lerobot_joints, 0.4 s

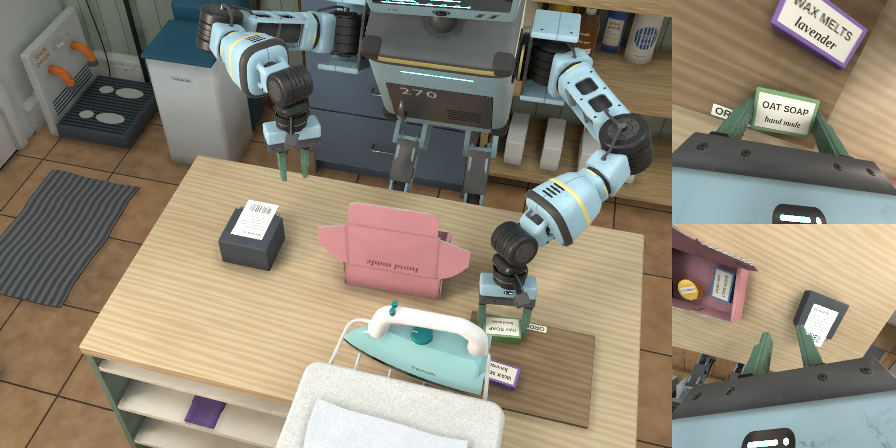R joints 152 46 -103 102 -75 89 -158, 528 -236 253, 14 1 -99, 53 -85 7, 34. L joints 129 35 -115 82 -96 61 -121, 648 247 26, 27 4 -96, 15 -99 0, 77. Torso joints 335. Base. Camera 1638 224 1363, -65 -22 -73, -28 96 -4
{"right_j1.pos": 151.9, "right_j2.pos": 45.8, "right_j3.pos": -103.5, "right_j4.pos": 102.2, "right_j5.pos": -74.6, "right_j6.pos": 88.9, "right_j7.pos": -157.5, "right_grip.pos": 31, "left_j1.pos": 128.6, "left_j2.pos": 35.1, "left_j3.pos": -114.9, "left_j4.pos": 82.1, "left_j5.pos": -95.5, "left_j6.pos": 60.8, "left_j7.pos": -121.0, "left_grip.pos": 70, "t1.pos": 334.7, "forward.pos": 0.0, "left.pos": 0.0, "turn_left.pos": 0.0}

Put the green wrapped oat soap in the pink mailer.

{"right_j1.pos": 151.7, "right_j2.pos": 45.9, "right_j3.pos": -103.3, "right_j4.pos": 102.2, "right_j5.pos": -74.7, "right_j6.pos": 88.9, "right_j7.pos": -157.5, "right_grip.pos": 31, "left_j1.pos": 136.4, "left_j2.pos": 40.1, "left_j3.pos": -114.8, "left_j4.pos": 93.6, "left_j5.pos": -94.1, "left_j6.pos": 66.1, "left_j7.pos": -116.9, "left_grip.pos": 68, "t1.pos": 335.0, "forward.pos": 0.0, "left.pos": 0.0, "turn_left.pos": 0.0}
